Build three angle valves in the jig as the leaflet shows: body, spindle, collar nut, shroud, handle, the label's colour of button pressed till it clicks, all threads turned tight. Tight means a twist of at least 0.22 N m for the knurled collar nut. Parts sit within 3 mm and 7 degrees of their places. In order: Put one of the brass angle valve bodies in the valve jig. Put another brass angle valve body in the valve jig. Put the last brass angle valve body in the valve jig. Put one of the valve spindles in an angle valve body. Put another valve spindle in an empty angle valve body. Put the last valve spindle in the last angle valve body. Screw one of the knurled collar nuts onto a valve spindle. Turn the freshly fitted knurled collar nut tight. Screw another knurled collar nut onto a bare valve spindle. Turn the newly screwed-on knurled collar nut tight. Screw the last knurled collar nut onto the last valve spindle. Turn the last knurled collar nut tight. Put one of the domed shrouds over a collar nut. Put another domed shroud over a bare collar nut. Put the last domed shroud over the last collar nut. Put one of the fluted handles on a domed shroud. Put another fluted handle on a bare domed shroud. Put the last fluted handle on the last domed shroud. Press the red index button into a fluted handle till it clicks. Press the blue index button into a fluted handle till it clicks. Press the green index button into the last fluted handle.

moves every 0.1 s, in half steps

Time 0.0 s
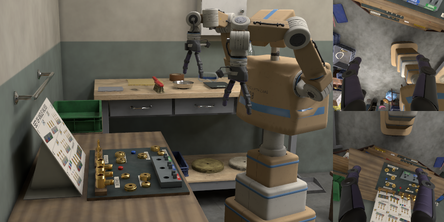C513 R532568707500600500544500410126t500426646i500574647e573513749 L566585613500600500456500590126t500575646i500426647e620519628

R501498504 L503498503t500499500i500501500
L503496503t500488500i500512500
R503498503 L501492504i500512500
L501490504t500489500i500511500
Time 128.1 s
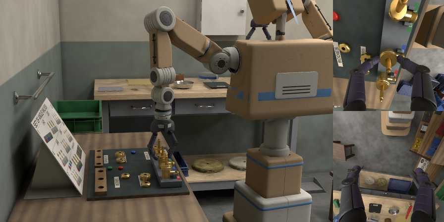C513 R619543779500600500405500470126t500426646i500574647e656488731 L500635619501600500593499537035t500526645i500474646e497510633

L503496499501504503500t500482494i500527491
L503496499501524503500t500483495i500525492
L501496498500548500500t500484495i500524492
L501496498500578500500t500485495i500522492
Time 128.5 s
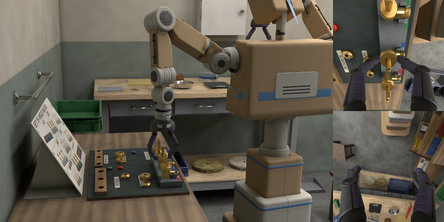C513 R619543778500600500405500470126t500426646i500574647e656488731 L500635619500600500599500514035t500526646i500474646e497510634

L503496499500600500500t500486496i500521494
L503496499500612500500t500487496i500519494
L503498499500614500500
L503498499500616500500t500488496i500518494
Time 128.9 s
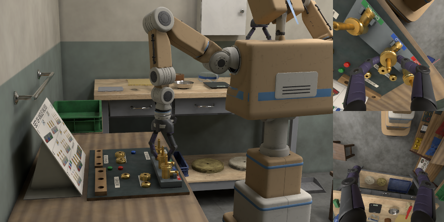C513 R619543778500600500405500470126t500426646i500574647e656488731 L500635619500600500578500438036t500526646i500474646e496511635

L503496499500612500500t500488497
L503496499500612500500i500518495
L503498499500614500500
L503498499500616500500i500517495
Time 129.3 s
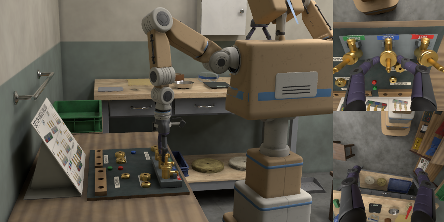C513 R619543779500600500405500470126t500426646i500574647e656488731 L500635620500600500508500400036t500526646i500474646e495511637

L503496499502616501500t500489497
L503498499502614501500t500490497i500516495
L503498497499614502500
L503496497499614502500i500515496
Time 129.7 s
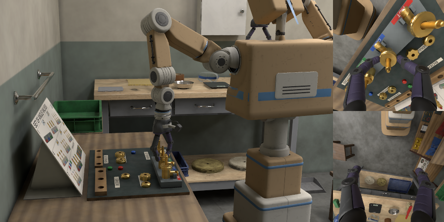C513 R619543779500600500405500470126t500426646i500574647e656488731 L500635620500600500431500427036t500526646i500474646e494512638

L503498499500614500500
L503498499500612500500i500516495
L503498497499614502500
L503498497499614502500
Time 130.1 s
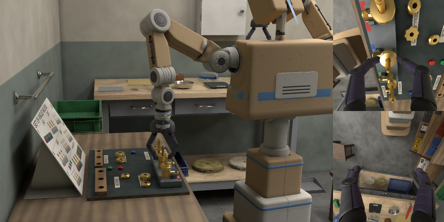C513 R619543779500600500405500470126t500426646i500574647e656488731 L500635620500600500400500501036t500526646i500474646e493513640

L503496499500614500500
L503498499500614500500
L503498497500614500500
L503496497500614500500
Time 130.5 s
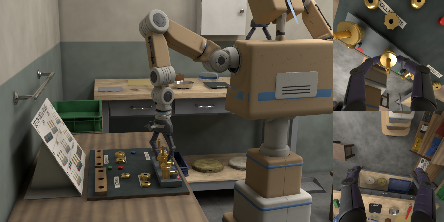C513 R619543779500600500405500470126t500426646i500574647e656488731 L500635620500600500433500574036t500527646i500474646e492514641

L503498499502616501500t500488497i500517495
L503498499502616501500t500487496i500518494
L501496498499612502500
L501496498499612502500i500518495
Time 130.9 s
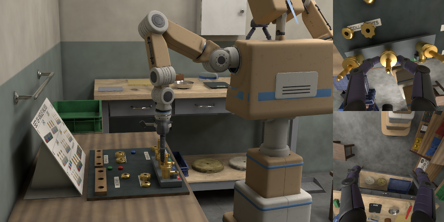C513 R619543778500600500405500470126t500426646i500574647e656488731 L500635620500600500510500599036t500527646i500474646e491515642

L503498499500612500500t500491497i500513496
L503498499500590500500t500497499i500505499
L503496499500566500500t500501500i500499500
L503496499502536501500t500503500i500497500
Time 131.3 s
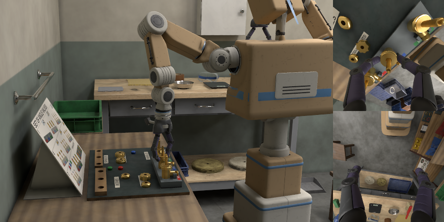C513 R619543778500600500405500470126t500426646i500574647e656488731 L500635619500600500564500577039t500528646i500473646e490515643

Lt500504500i500496500
L503498499500502500500
hold
hold
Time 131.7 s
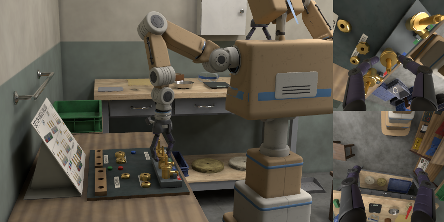C513 R619543778500600500405500470126t500426646i500574647e656488731 L500635620500600500566500575045t500532646i500470646e490515643

L503496499500476500500i500499500
L503498499500450500500
L503498499500420500500
L503498499500398500500
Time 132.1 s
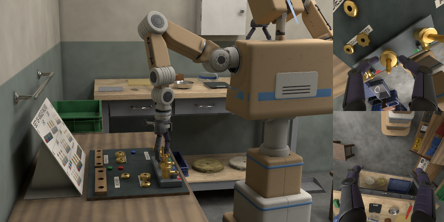C513 R619543778500600500405500470126t500426646i500574647e656488731 L500635619500600500529500596046t500532646i500469646e490515643

L503496499500390500500
L503496499500384500500
L503496499500382500500
L503498499500386500500
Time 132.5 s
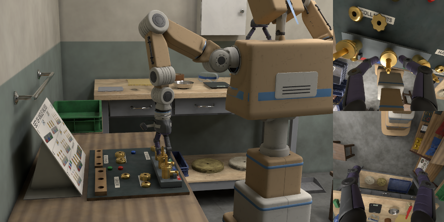C513 R619543778500600500405500470126t500426646i500574647e656488731 L500635620500600501448500585046t500532646i500469646e491514642

L503498499500388500500
L503498499500384500500
L503496499500386500500
L503496499500386500500
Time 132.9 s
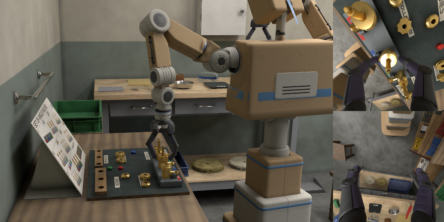C513 R619543778500600500405500470126t500426646i500574647e656488731 L500635619500600501402500519046t500532646i500469646e492513640

L503498499500386500500
L503498499498384499500
L503496499498388499500
L502496501500390500500t500494500i500505500
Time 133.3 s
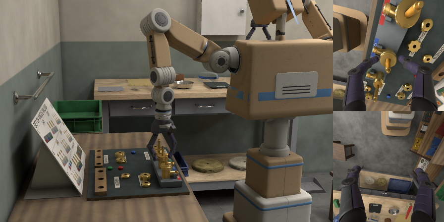C513 R619543779500600500405500470126t500426646i500574647e656488731 L500635619500600500420500440046t500532646i500469646e493512639

L503498499502410501500t500490500
L503498499500432500500t500495500
L504498499500462500500t500500499i500501500
Lt500490497i500517495
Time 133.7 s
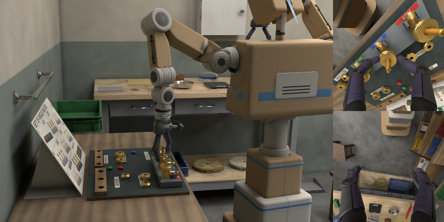C513 R619543778500600500405500470126t500426646i500574647e656488731 L500635620500600500451500413039t500527646i500472647e494512638

Lt500479492i500531488
Lt500472488i500539481
L503496499500506500500i500538482
L503496499500534500500t500472489i500539482
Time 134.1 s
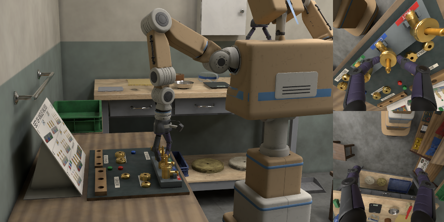C513 R619543778500600500405500470126t500426646i500574647e656488731 L500635620500600500448500415035t500525645i500474646e494512638

L503496499500566500500
L503496499500584500500
L503496499500584500500
L503498499500566500500
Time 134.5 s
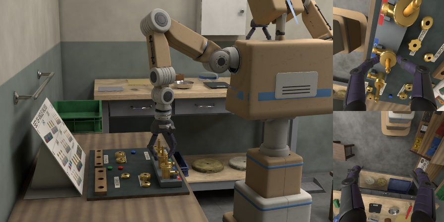C513 R619543779500600500405500470126t500426646i500574647e656488731 L500635620500600500410500457034t500525645i500474646e493512639

L503498499500550500500
L503498499500542500500
L503498497502540501500
L503500497502540501500
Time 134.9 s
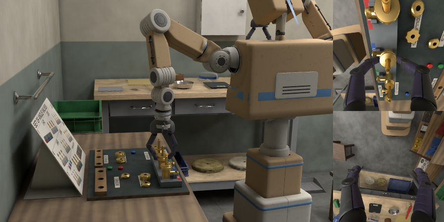C513 R619543779500600500405500470126t500426646i500574647e656488731 L500635620500600501401500487034t500525645i500474646e493513639

L503500499500540500500
L503500499499540502500
L503500497499540502500
L503500497500540500500
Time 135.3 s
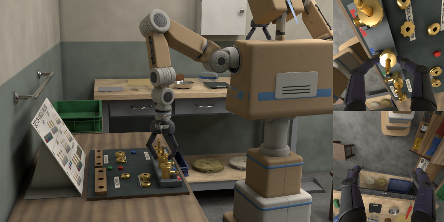C513 R619543779500600500405500470126t500426646i500574647e656488731 L500635620500600500401500516034t500525645i500474646e492513640

L503500497500538500500
L503500497500540500500
L503500497500540500500
L503500497500540500500
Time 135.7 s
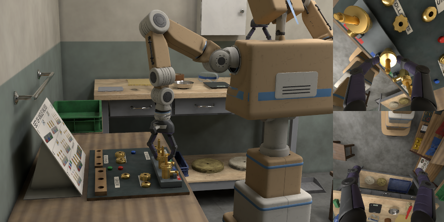C513 R619543779500600500405500470126t500426646i500574647e656488731 L500635620500600501410500544034t500525645i500474646e492514640

L503500497499540502500
L503500497499540502500
L503500497500538500500
L503500497500538500500
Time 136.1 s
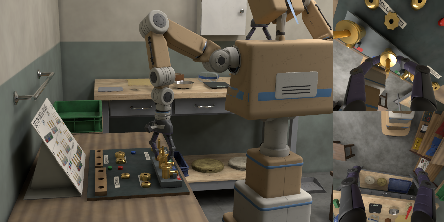C513 R619543779500600500405500470126t500426646i500574647e656488731 L500635620500600500426500568034t500525645i500474646e492514641

L503500497500540500500
L503500497500540500500
L503500497500540500500
L503500497499540502500
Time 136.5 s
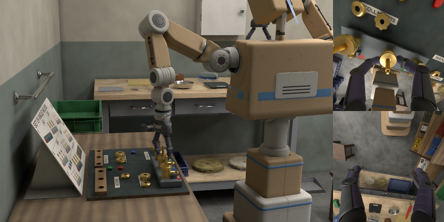C513 R619543779500600500405500470126t500426646i500574647e656488731 L500635620500600500449500586034t500525645i500474646e491514641

L503500497499540502500
L503500497500540500500
L503500497500540500500
L503500497500540500500
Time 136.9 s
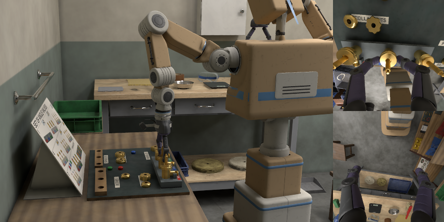C513 R619543779500600500405500470126t500426646i500574647e656488731 L500635620500600500476500597034t500525645i500474646e491515642

L503500497500538500500
L503500497500528500500
L503500497500520500500
L503498499500500500500
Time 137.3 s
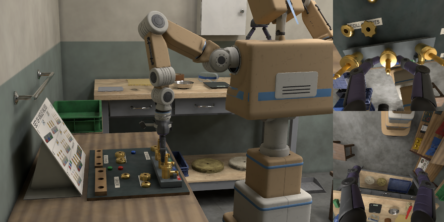C513 R619543779500600500405500470126t500426646i500574647e656488731 L500635620500600500494500600034t500525645i500474646e491515642

hold
hold
hold
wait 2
L503500499500508500500
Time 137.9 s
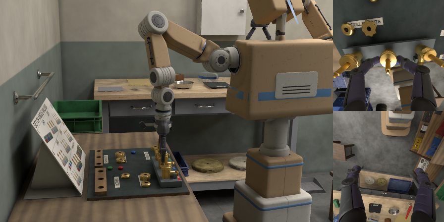C513 R619543779500600500405500470126t500426646i500574647e656488731 L500635620500600500491500600034t500525645i500474646e491515642

L503502499500514500500
L503502497500518500500
L503502497502518501500
hold
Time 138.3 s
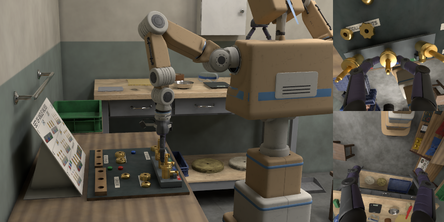C513 R619543779500600500405500470126t500426646i500574647e656488731 L500635620500600501502499600034t500525645i500474646e491515642

L503502497500506500500
hold
hold
L503498499t500479493i500531488
L503496499499502502500t500493498i500511497
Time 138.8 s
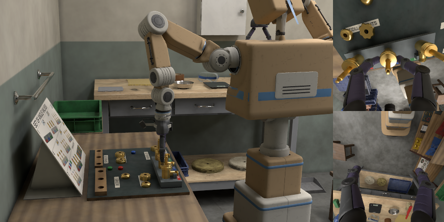C513 R619543779500600500405500470126t500426646i500574647e656488731 L500635620500600500503500600035t500525645i500474646e491515642

Lt500501500i500499500
Lt500503500i500497500
L503498499t500504500i500495500
Lt500508500i500492500
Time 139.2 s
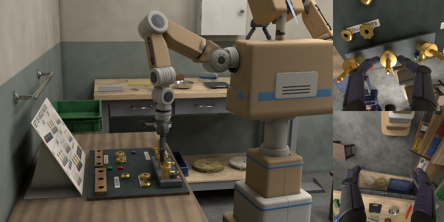C513 R619543778500600500405500470126t500426646i500574647e656488731 L500635620500600500503500600042t500529646i500471646e491515642

hold
Li500496500
L503492499500498500500
L502464501500484500500
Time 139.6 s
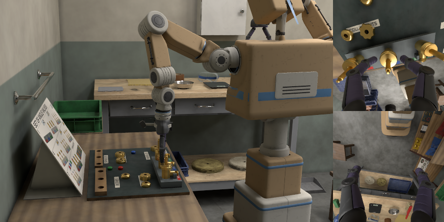C513 R619543778500600500405500470126t500426646i500574647e656488731 L500635620500600500503500600054t500536646i500465646e491515642

L497434503500464500500
L476416518502430501500
L451414535502400501500
L426438550501386498500
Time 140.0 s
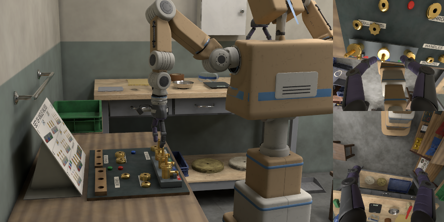C513 R619543778500600500405500470126t500426646i500574647e656488731 L494619624499600500457500590054t500536646i500465646e499500651

L410474560501384498500
L404508564500380500500
L407534563502380501500
L416554560501382503500e458552493
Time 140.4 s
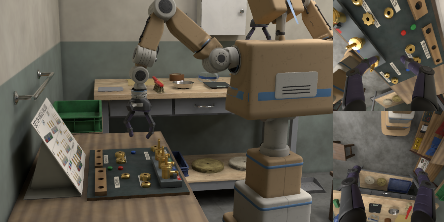C513 R618543779500600500405500470126t500426646i500574647e656488731 L475620637501600500404501527054t500536646i500465646e498501656

L422568555499380502500e452566487
L435578547499386502500e452574481
L449576536501400503500e459576477
L468560523501424503500
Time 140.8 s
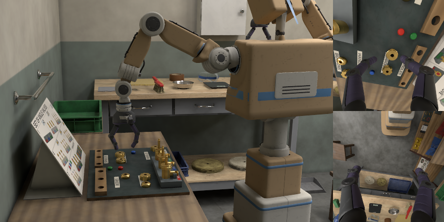C513 R619543779500600500405500470126t500426646i500574647e657488731 L460636648501600500414501449054t500536646i500465646e488515653

L481540513499450502500
L491522508499470502500
L497510503499484502500
hold
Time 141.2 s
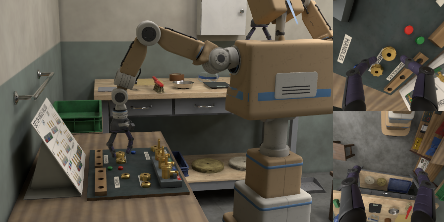C513 R619543779500600500405500470126t500426646i500574647e657488731 L457642650500600500430500428054t500536646i500465646e486521651

hold
hold
hold
hold
L503508499
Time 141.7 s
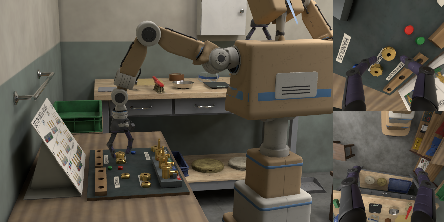C513 R619543779500600500405500470126t500426646i500574647e656488731 L457642650500600500430500428054t500536646i500465646e486521651

L503520499
L503526497
L503524497t500495500i500505500
L503518499t500489500i500511500
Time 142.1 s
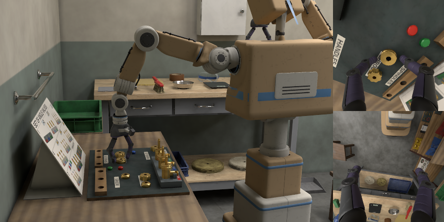C513 R619543778500600500405500470126t500426646i500574647e656488731 L457648650500600500431500428050t500533646i500467646e484526650

L503512499t500489500i500511500
L503504499t500494499i500510498
Lt500486496i500522493
Lt500476490i500536484
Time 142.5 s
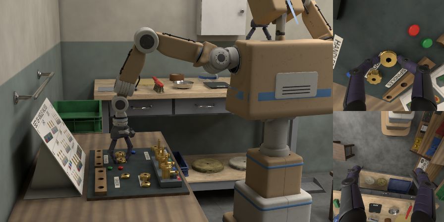C513 R619543779500600500405500470126t500426646i500574647e656488731 L457649650500600500430500428036t500527645i500474646e484528649

Lt500474489i500537482
Lt500472489i500538482
Lt500473489
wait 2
L503470499500478500500
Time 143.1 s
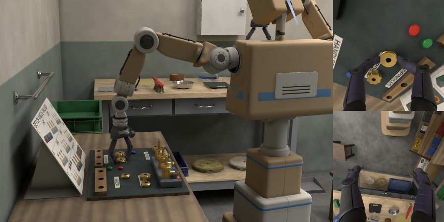C513 R619543779500600500405500470126t500426646i500574647e656488731 L457649650500600500432500427035t500526645i500475645e484528649

L504438499500452500500
L513412498500420500500
L526402496500398500500
L545406491500386500500e548420481
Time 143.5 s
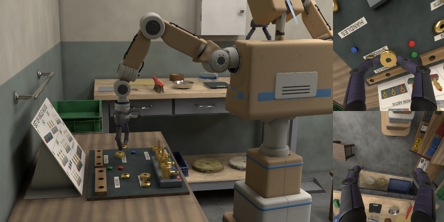C513 R619543779500600500405500470126t500426646i500574647e657488731 L460631650499600500487500401035t500526645i500475645e490514647

L565416487500382500500e555424478
L581434483501386498500e557436472
L591448483503384499500e558446468
L598462481501384498500
